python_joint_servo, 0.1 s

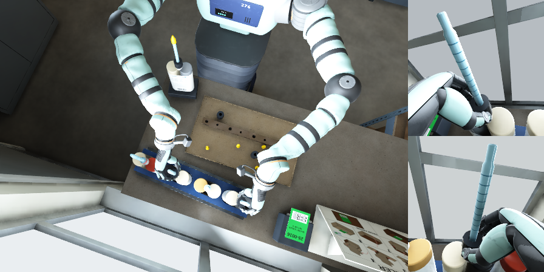R joints 111 35 -104 67 84 -45 124, 711 -22 246, 25 51 -82, 90 -44 0, 24, tips 13 22 104, 19 58 105, 3 59 105. L joints 97 54 -86 68 87 -57 103, 729 221 246, 24 -39 -89, -84 -54 1, 24, tips 14 -21 104, 18 -58 105, 3 -57 105. Torso joints 230. Base. Camera 721 90 1061, -20 -7 -98, -31 95 0
right.servo_j([1.932, 0.614, -1.819, 1.178, 1.458, -0.792, 2.171])
right.gripper.move(0.024)
right.move_thumb(0.013, 0.022, 0.104)
right.move_index(0.019, 0.058, 0.105)
right.move_middle(0.003, 0.059, 0.105)
left.servo_j([1.695, 0.948, -1.502, 1.179, 1.516, -0.989, 1.793])
left.gripper.move(0.024)
left.move_thumb(0.014, -0.021, 0.104)
left.move_index(0.018, -0.058, 0.105)
left.move_middle(0.003, -0.057, 0.105)
torso.move(0.230)
base.move(0.000, 0.000, 0.000)

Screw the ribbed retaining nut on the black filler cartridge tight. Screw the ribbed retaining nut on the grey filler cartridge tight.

right.servo_j([2.000, 0.486, -1.891, 1.138, 1.502, -1.124, 2.677])
right.gripper.move(0.009)
right.move_thumb(0.014, 0.037, 0.100)
right.move_index(0.018, 0.046, 0.102)
right.move_middle(0.003, 0.052, 0.103)
left.servo_j([1.590, 0.939, -1.321, 1.020, 1.831, -0.898, 1.057])
left.gripper.move(0.009)
left.move_thumb(0.014, -0.039, 0.099)
left.move_index(0.017, -0.045, 0.102)
left.move_middle(0.003, -0.052, 0.103)
